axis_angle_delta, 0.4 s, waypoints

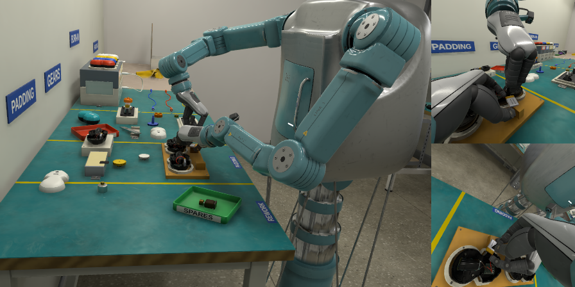R 363 -230 75, 17 -3 -98, -88 44 -17, 0, tips 16 40 124, 17 51 125, 7 45 63. L 368 -215 40, -5 -70 -71, -92 31 -24, 20, tips 16 -23 124, 15 -72 125, 7 -43 72. Base. Camera 528 940 431, -20 -93 -31, -98 18 9

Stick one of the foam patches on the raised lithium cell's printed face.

right position: 0.0 0.0 0.0; thumb: 0.2 0.9 -0.3; index: 0.1 -0.8 -0.3; middle: 0.0 0.0 0.0
left position: 0.0 -0.1 0.1; rotation: 0.34 0.93 -0.15 3.2; gripper: 2.2; thumb: 0.0 0.2 0.0; index: 0.0 -0.1 0.0; middle: 0.0 0.0 0.2
base: 0.0 0.0 0.0
